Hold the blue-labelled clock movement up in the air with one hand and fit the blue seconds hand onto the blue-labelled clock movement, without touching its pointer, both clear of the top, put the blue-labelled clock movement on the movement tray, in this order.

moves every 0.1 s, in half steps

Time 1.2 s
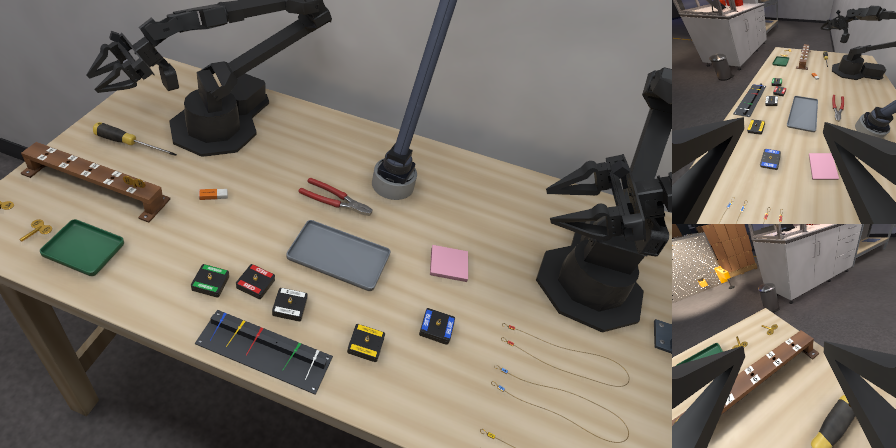C546 R390663491427545449445504583066 L595637393416552515517500599066

R497490499499500503500 L498492501499500503500
R497484490505492506500 L496496497490506503500
R498476474516480510500 L495502491478514505500
R498470454530464514500 L493512486461524507500
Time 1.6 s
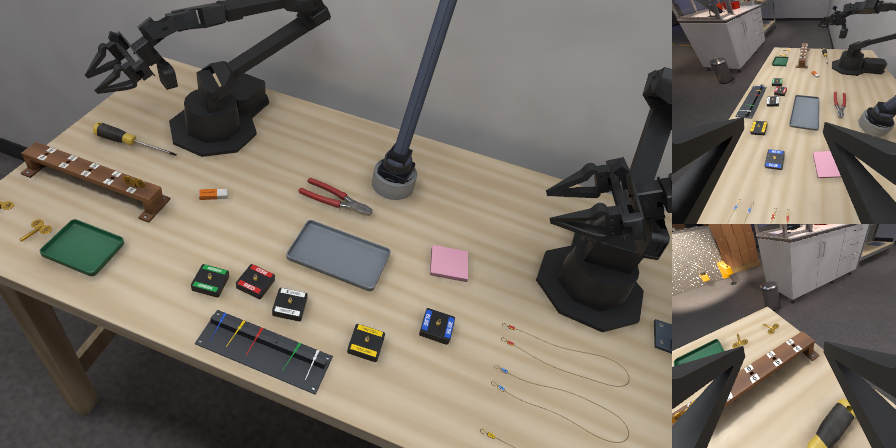C546 R390663489429546447440498580066 L595637393416552515522507597066

R501468436541452517500 L488520481448532509500
R504472426548446523500 L487528480439538509500
R506476420549442524500 L486530478435542509500
R509478417548440527500 L486532478435544509500
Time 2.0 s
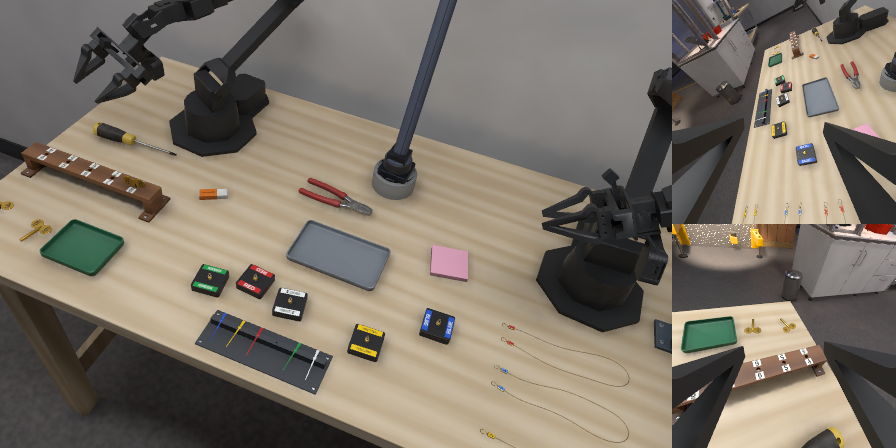C546 R392660478441554441421473554066 L593642389417553515541542581066

R509480417547440530500 L487534480435544509500
R514480414544440529500 L488536481437544508500
R518482412543440532500 L490536480438544510500
R522484412543438534500 L490536480438546510500
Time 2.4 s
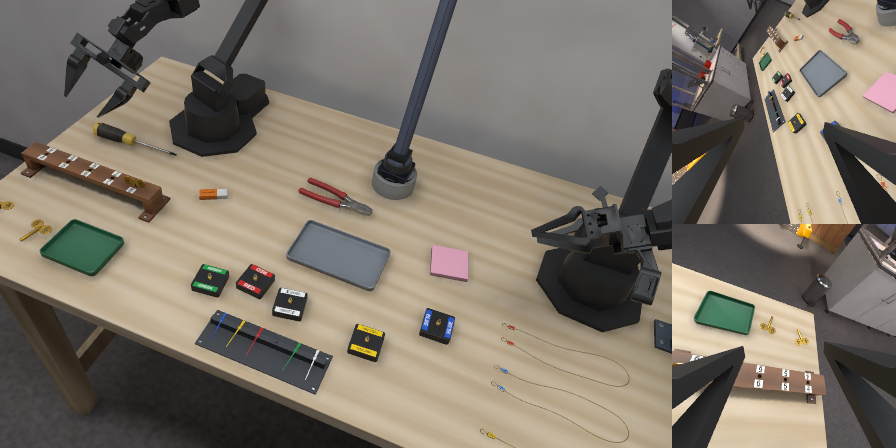C546 R394660465453562438415450515066 L592648386418555516556569546066

R526486410541438535500 L491538482438546510500
R529488408539438536500 L489538483437546508500
R535490407537438537460 L488538486437546508500
R540494407535436538460 L489540488437546508500
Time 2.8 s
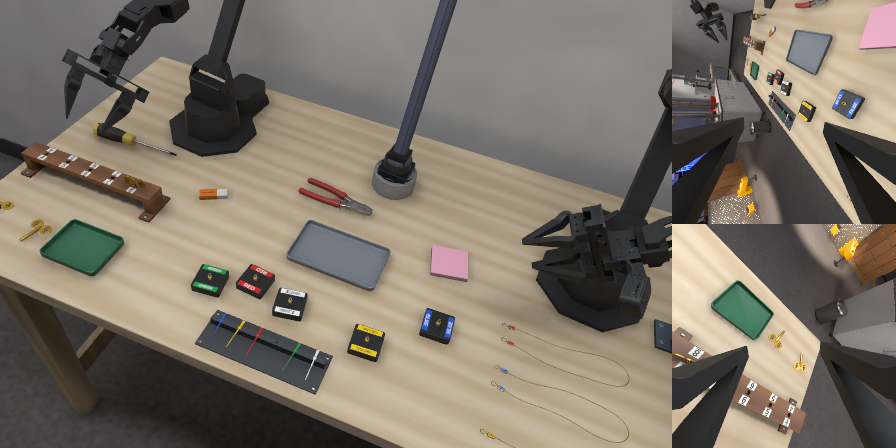C546 R400660451462569438428436473055 L590654384420557517559581501066

R545494405534436539460 L492540488438548510500
R550496404532436540467 L492540488438548510500
R557498405530438541500 L490540489438548512500
R562500407528436542500 L488540490440548511500
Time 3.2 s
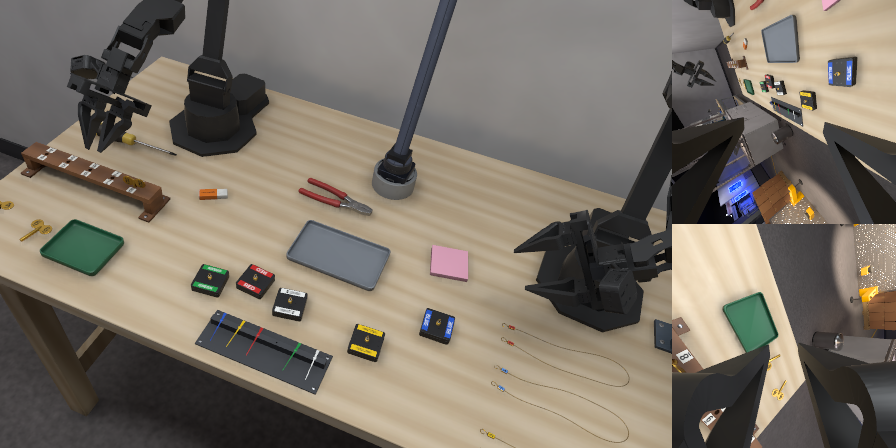C546 R408662436469574440458433439019 L589661382422560519548576456066

R568504406527436543500 L488542490440548511500
R575504405525436543500 L488544490441548512500
R582506406523436544500 L487546493441550512500
R587508407521436545500 L486550494441550512500
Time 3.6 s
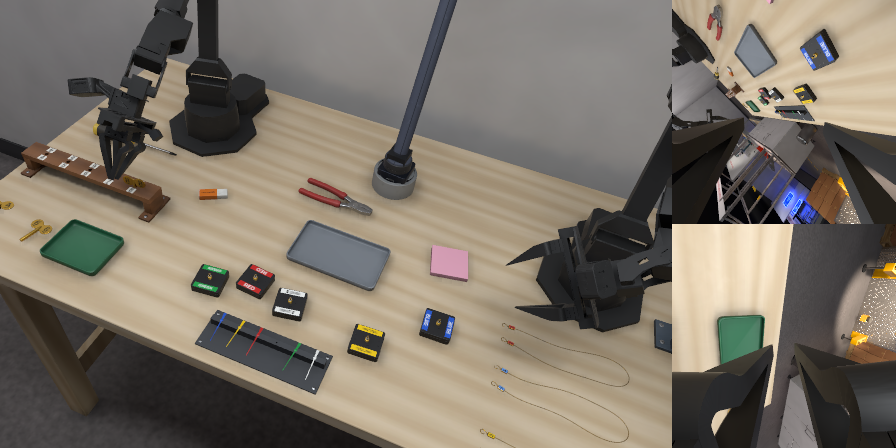C546 R421665422473577442500440420018 L588669380424562520524556421066

R594508411519436546500 L485554497441550512500
R601510416519436546500 L485558497443550512500
R610512421518436547500 L484564499446548512500
R617514426516436548500 L482570500447546511500
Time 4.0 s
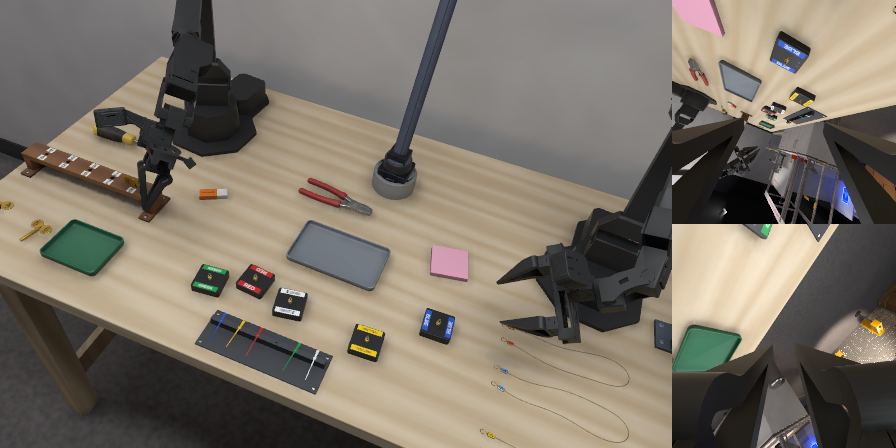C546 R437669409474578442544456422018 L586679380426563521494526404066

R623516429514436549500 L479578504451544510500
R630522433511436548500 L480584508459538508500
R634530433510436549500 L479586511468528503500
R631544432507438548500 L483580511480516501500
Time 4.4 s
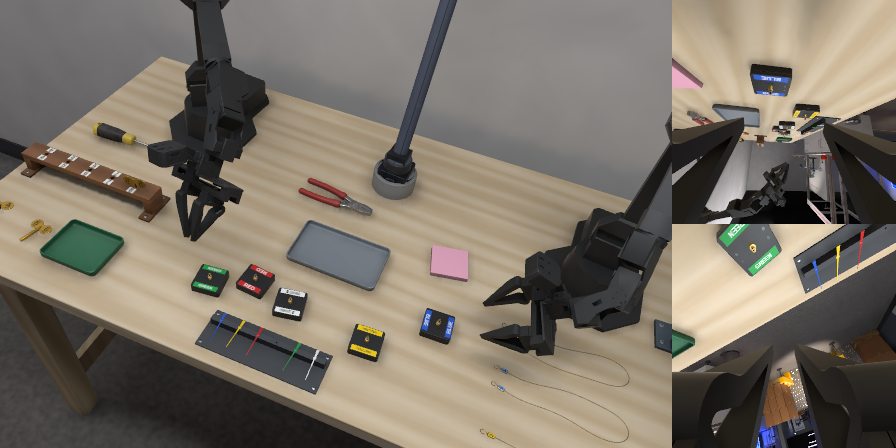C546 R458676399475576440578479441018 L583692381428566522472502404066

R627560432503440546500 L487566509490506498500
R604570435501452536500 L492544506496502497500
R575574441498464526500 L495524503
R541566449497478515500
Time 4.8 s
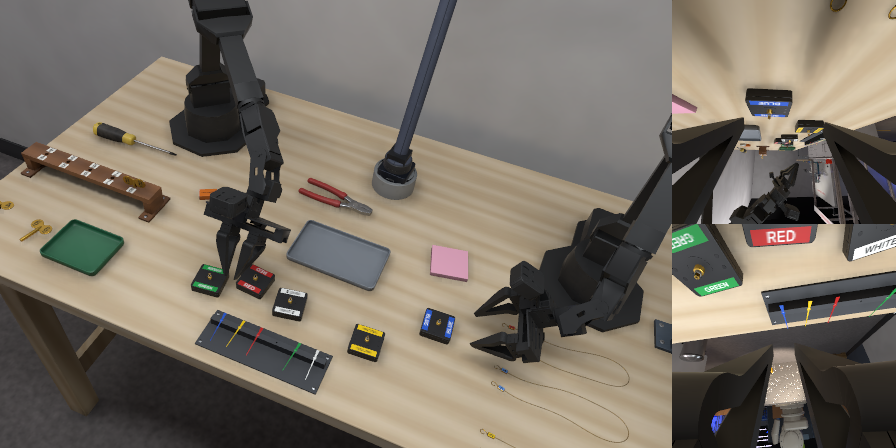C546 R474690391476573436593498463018 L582699382430568522470499405066

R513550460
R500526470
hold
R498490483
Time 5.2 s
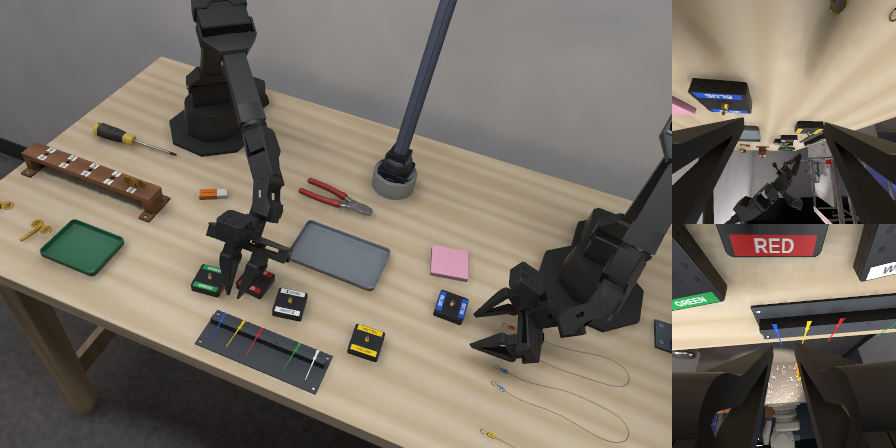C546 R474697388476573436594501466018 L582700382430568522470499405066

hold
hold
R501484488 L497498504
R494496488497498499500 L502496512498502501500
R486512487498494501500 L507494526497504499500
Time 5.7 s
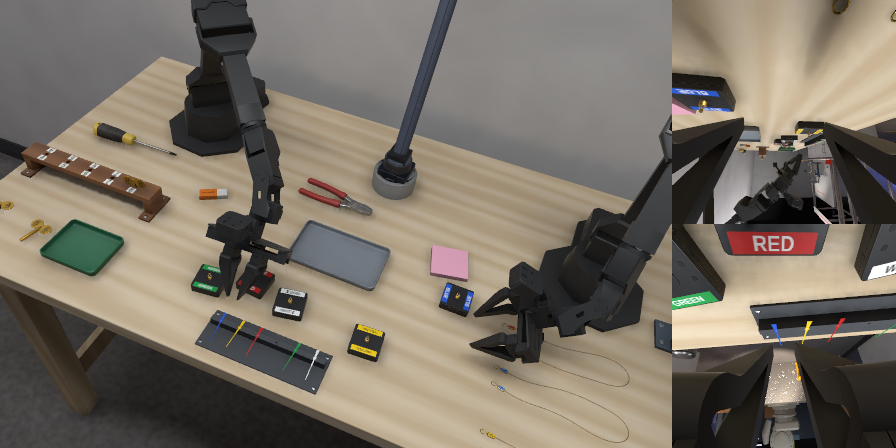C546 R474698388477573436594501466018 L582700382430568522470500405066

R480524483 L513492543497506499500
R476528481499492503500 L519494558497508499500
R484522477498494501500 L524498569499510498500
R491510478496496500500 L527502569501510497500
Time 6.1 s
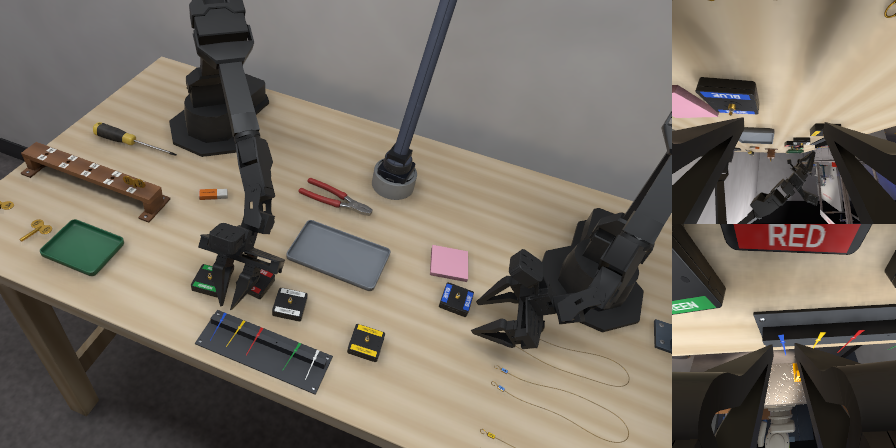C546 R471703385478573435595502470018 L585700391432569525466501406066

R499498480 L528502562501510497500
L526504554501508497500
L522502543499506498500
L517502532
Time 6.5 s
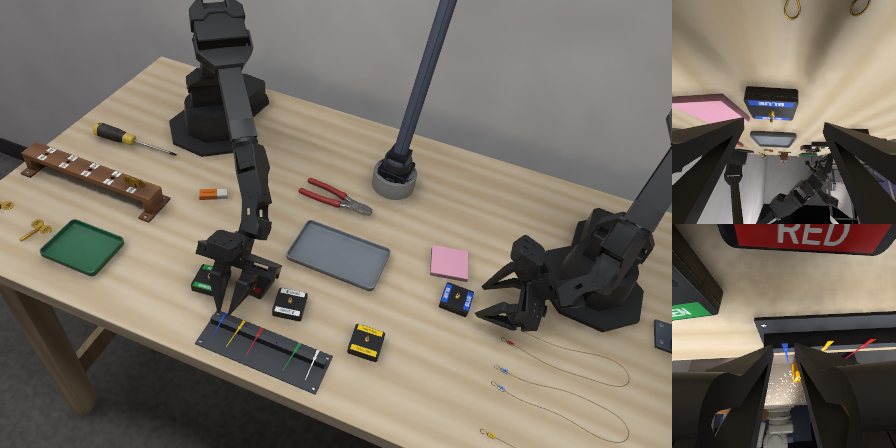C546 R470705384478573435595502470018 L589702400435570529462503408066

L509498518498502501500
L505498509
hold
hold
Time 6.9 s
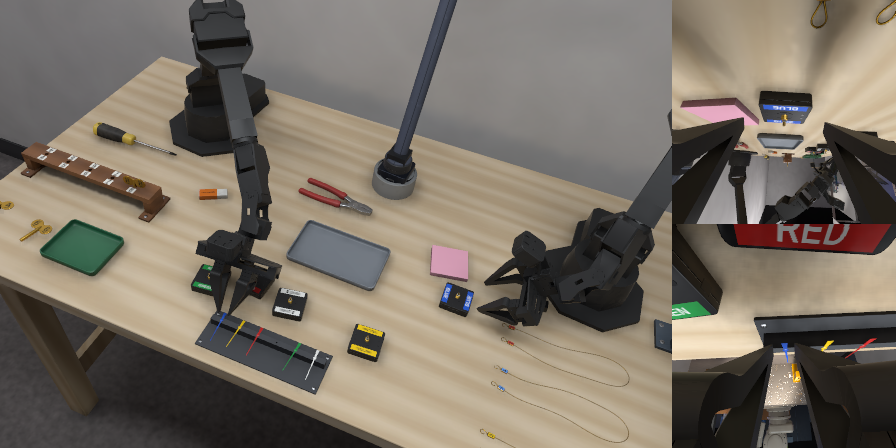C546 R470705384478573435595502470018 L591702402435570530461503408066

R504482487 L488508504501500502500
R504482482 L477522507
R504482482494500497500 L463536510501500502500
R504482482 L454538508
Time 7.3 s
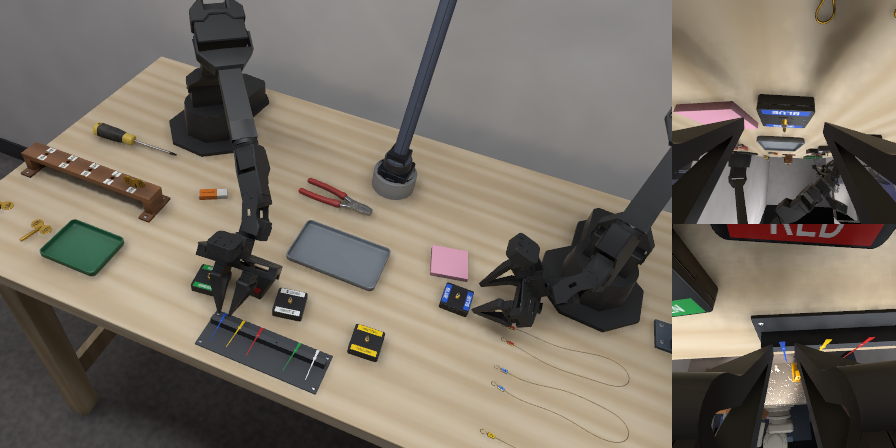C546 R470705384478573435595502470018 L588705404435570530460503408066

L458532506499498503500
R502482486495500498500 L465524502
R503482487 L475514499
hold
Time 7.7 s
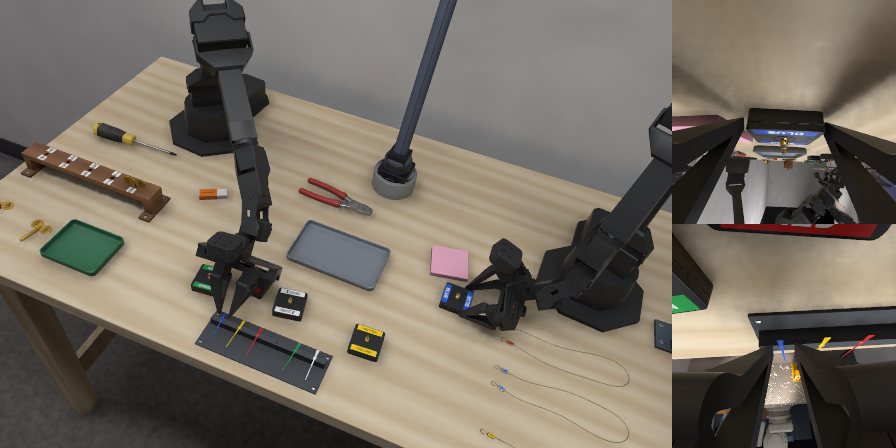C546 R471705383478573435595501470018 L583710405435570531460503408066

hold
hold
hold
R500472491495500498500 L494492497
R500462491492500497500 L495488498497500504500
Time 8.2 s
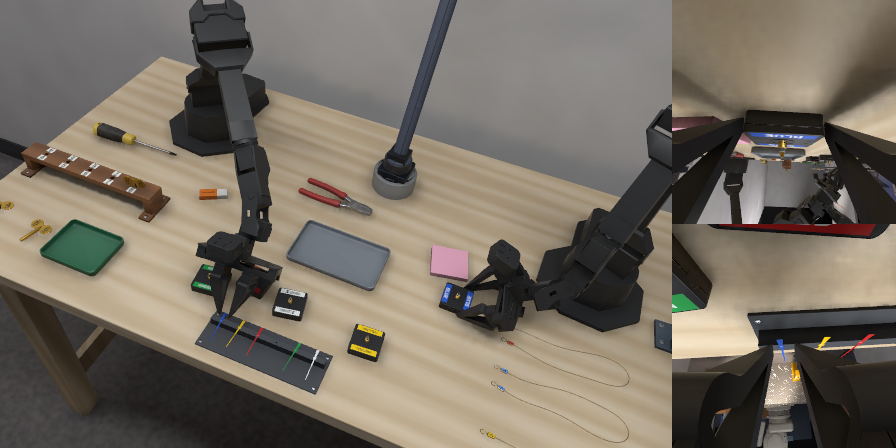C546 R471705383478573435595501470018 L583711405435570530461503408066

R498460492 L496486500496500505500
L496484500
R499460494 L496486500
L497490499497500504500
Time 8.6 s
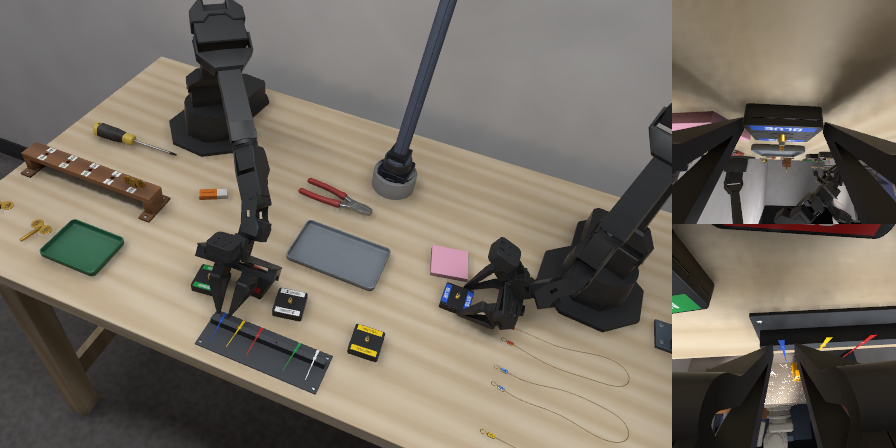C546 R470705383478573435595502470018 L583710405434569529461502408066

hold
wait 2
R503476492495500498500 L497492499499500503460
R503490494497500499500 L497492499499500503460
R502496495 L497492499499500503460
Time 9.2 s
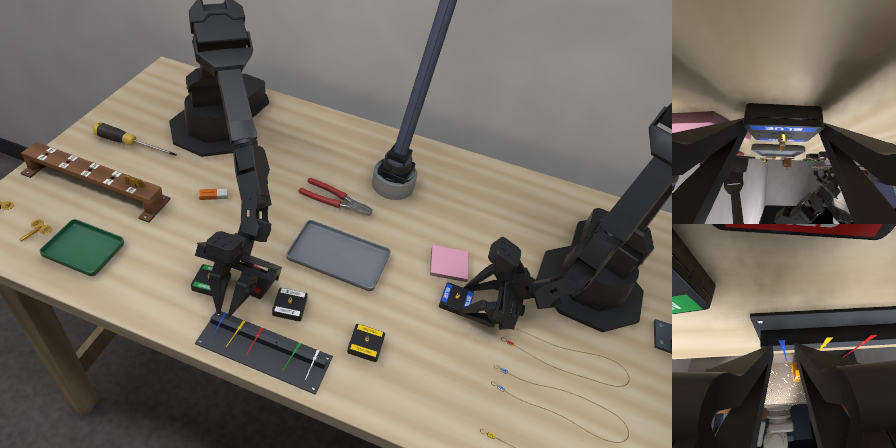C546 R470705383478573435595502470018 L583710405434569529461501408056

R502498495 L497492499497500504460
L497492499497500504490
R503492494498498501482 L497492499497500504490
R503486494497498499500 L497492499499500503490
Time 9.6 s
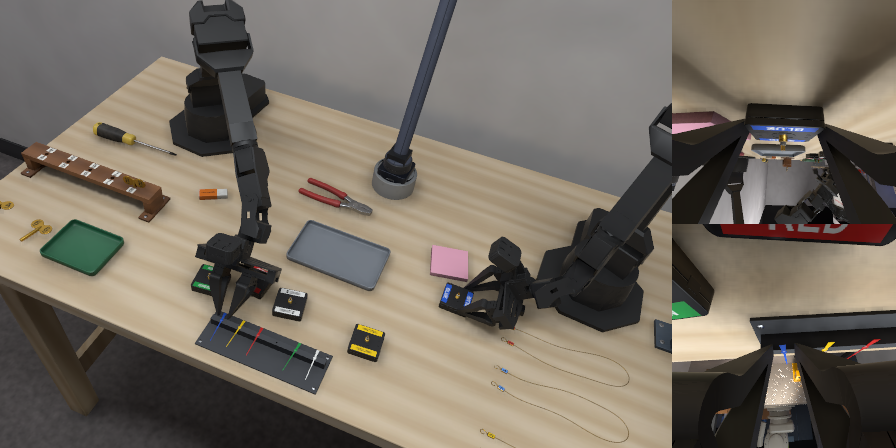C546 R470706383478573435595502470014 L583709405434569529461501408055

R503478494
R504476491495500498500
hold
hold
hold
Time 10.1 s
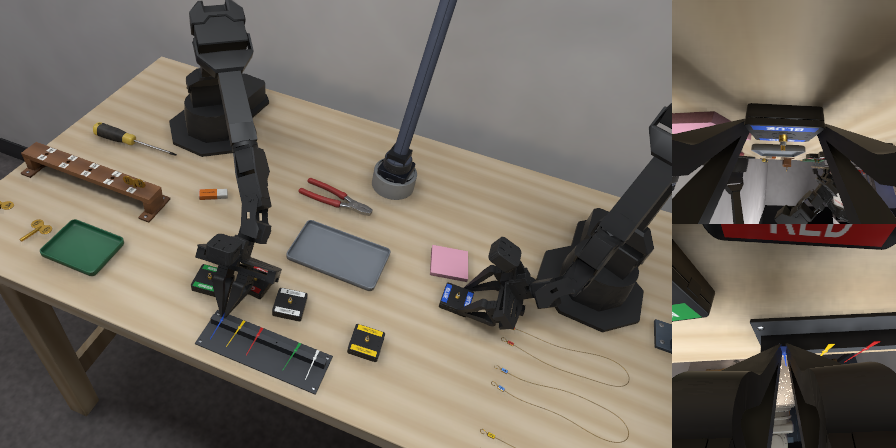C546 R470706383478573435595502470004 L583710405434569529461501408055

hold
R504466491 L492478497498502505500
R503458494492500497500 L487462496
R505454493 L480444492
R505450493 L474434489496500505500
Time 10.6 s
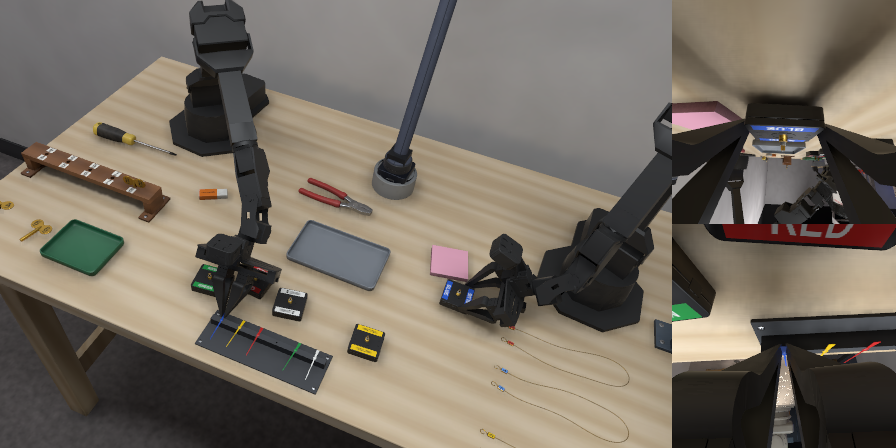C546 R470706383478573435595502470004 L582707405434569530461503408055

R505448493489500497500 L465432484492500502500
R505446493 L453434479491498500500
R505444493489498497500 L438448476490494498500
R506438495489498497500 L425460473492492497500
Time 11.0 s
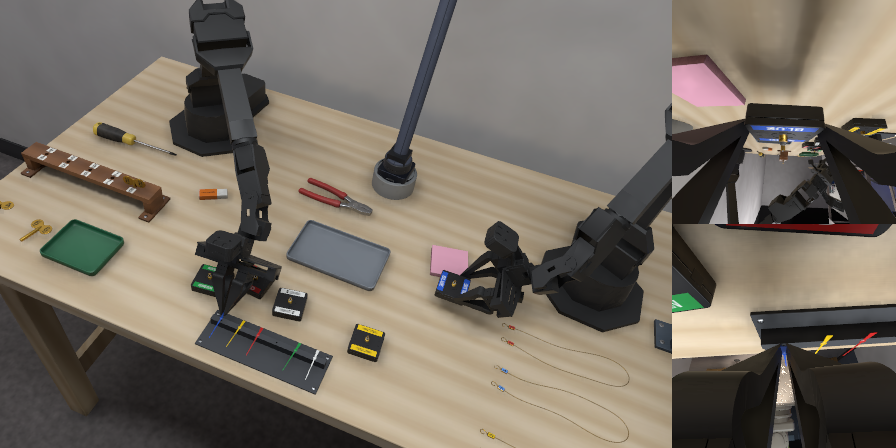C546 R470704383478572434595501469004 L577698403435571527464503407055

R507416496 L416468478492492497500
R509394500494496497500 L412472482493492499500
R514388518502488499500 L408472487492492502500
R522390534508478498500 L408470491493492504500
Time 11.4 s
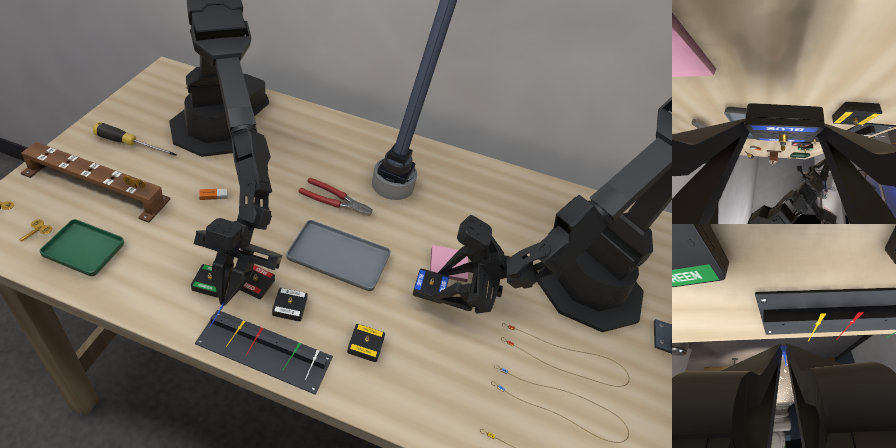C546 R470697385479573435596503473004 L565695401435573522469501405055

R529404548512470496500 L408468496494492505500
R534420557515466494500 L408466500495492507500
R538434559515464494500 L408466505496492509500
R539440558512464494500 L408464509497490511500
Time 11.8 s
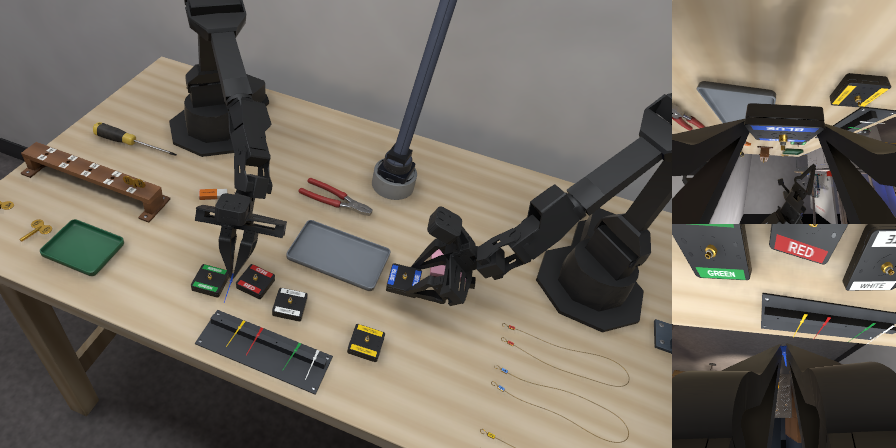C546 R475687393491580441600506493004 L551692401434573517474500403055

R541442558510462493500 L409462516497490513500
R543442557506460490500 L411460519499492512500
R542440555503460489500 L411458524499494512500
R542440555501460488500 L413460527499494512500
